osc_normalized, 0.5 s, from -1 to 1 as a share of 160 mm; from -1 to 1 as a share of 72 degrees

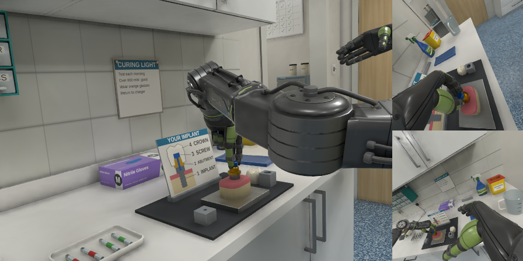R 480 -144 357, 9 89 -45, 99 -11 -2, 96, tips 15 -12 123, 21 106 124, 4 106 125, -13 107 122, -28 104 102. L 599 249 106, -1 -1 -100, -51 86 0, 12, tips 15 -34 125, 24 -63 126, 5 -59 124, -10 -42 56, -22 -42 51. Camera 78 753 292, 79 -60 -14, -61 -79 -7

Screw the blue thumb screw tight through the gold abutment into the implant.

[-0.006, -0.001, 0.002, 0.000, 0.000, 0.000, -1.00, 0.000, 0.000, 0.000, 0.000, 0.000, 0.000, 0.000, 0.000, 0.000, 0.000, 0.000, 0.000, 0.000, 0.000, 0.000, -0.009, 0.001, 0.001, 0.007, 0.003, 0.651, 0.45, -0.002, 0.049, 0.002, 0.000, -0.026, 0.001, 0.006, -0.044, 0.007, 0.001, 0.005, 0.038, -0.004, -0.002, 0.018]
